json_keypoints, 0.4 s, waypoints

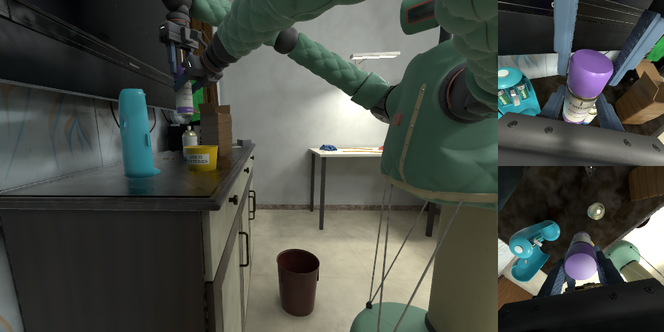R 870 76 1251, 0 0 -100, -48 -88 0, 53. L 863 80 1199, 78 -46 -42, -51 -86 1, 51. Base. Camera 598 786 1077, 9 -98 -17, -100 -9 -2
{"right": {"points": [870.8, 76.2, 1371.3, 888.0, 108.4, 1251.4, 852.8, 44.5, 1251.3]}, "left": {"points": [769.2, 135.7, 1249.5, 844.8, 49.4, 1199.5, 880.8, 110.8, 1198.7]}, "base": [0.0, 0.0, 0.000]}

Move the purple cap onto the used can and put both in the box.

{"right": {"points": [870.9, 77.0, 1437.1, 886.0, 104.8, 1317.1, 855.5, 49.5, 1317.1]}, "left": {"points": [768.6, 136.0, 1248.1, 846.6, 54.0, 1197.7, 877.6, 106.8, 1197.1]}}
